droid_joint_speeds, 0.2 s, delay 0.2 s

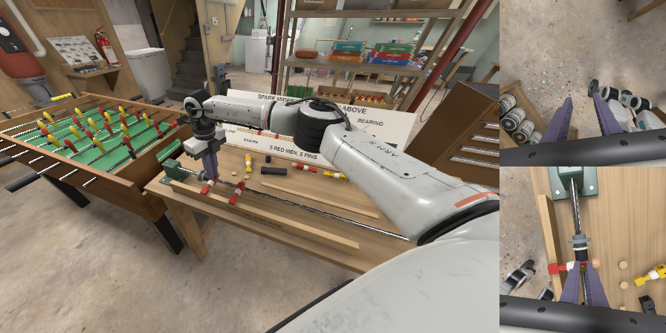R joints 88 11 -91 52 -90 88 13, 596 -95 925, 0 1 -100, 47 -88 -1, 12. L joints 106 104 -99 130 -83 102 55, 238 418 965, -12 -5 -99, 47 -88 -1, 42. Torso joints 377. Base. Head -25 42. Camera 144 -35 1353, 68 -31 -67, -42 -91 0

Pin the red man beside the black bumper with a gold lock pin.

[0.00, 0.00, 0.00, 0.00, 0.00, 0.00, 0.00, 0.77, 0.00, 0.00, 0.00, 0.00, 0.00, 0.00, 0.00, 0.67, 0.000, 0.000, 0.000, 0.00, 0.00, 0.00]
